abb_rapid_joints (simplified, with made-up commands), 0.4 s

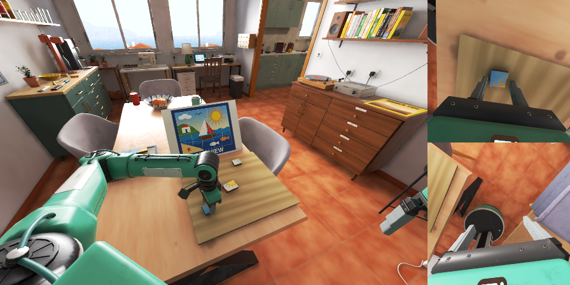R joints 101 65 -79 128 -73 103 -115, 425 -286 253, 0 0 -100, 0 -100 0, 110. L joints 62 50 -72 127 73 -97 -145, 437 196 39, -1 -1 -100, 62 78 -1, 50. Torso joints 532. Base. Camera 134 36 579, 74 34 -58, 41 -91 0
T_ROB_R: MoveAbsJ [101.1,64.8,-79.3,127.7,-73.3,103.3,-114.8], v10, fine, tool0;
T_ROB_R: g_MoveTo 110.0;
T_ROB_L: MoveAbsJ [61.7,50.1,-72.3,127.3,73.4,-96.8,-145.2], v10, fine, tool0;
T_ROB_L: g_MoveTo 50.0;
Set_torso [531.7];
Set_base [0.0,0.0,0.0];

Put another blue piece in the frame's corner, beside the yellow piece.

T_ROB_L: MoveAbsJ [60.9,50.1,-72.9,127.0,72.1,-96.0,-145.4], v30, fine, tool0;
